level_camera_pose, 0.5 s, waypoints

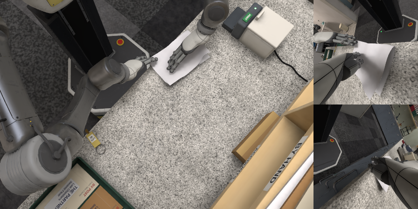R -75 932 301, 24 92 -31, 40 20 90, 38, tips 30 105 101, 29 155 104, 5 162 114, -19 157 105. L 152 927 399, 36 88 -30, 92 -29 26, 39, tips 30 -105 101, 29 -155 105, 4 -165 110, -19 -156 105. Camera 953, -1 97 23, 100 1 0
R481733325524592469540520590038t500500500i500500500m500500500r500500500 L538732350536588470592471526039t500500500i500500500m500500500r500500500

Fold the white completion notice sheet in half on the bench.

R481736325524592469540520590038i500499500m500504495 Lt500501500i500500499
